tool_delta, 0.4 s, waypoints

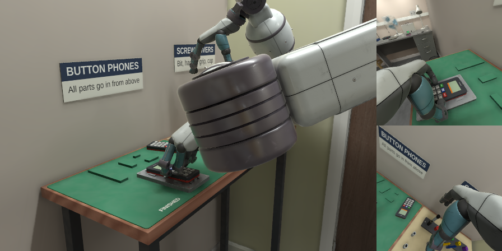R 80 87 1081, 0 100 0, -87 0 49, 119, tips 21 -14 152, 30 130 154, 6 130 155. L -33 321 764, -28 94 20, 55 -1 83, 31, tips 25 -23 137, 24 -93 137, 9 -56 78. Camera 1146, 0 25 97, 100 1 0

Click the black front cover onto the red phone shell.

R500500500 L499500502499500501496t500500501i500500501m500500501
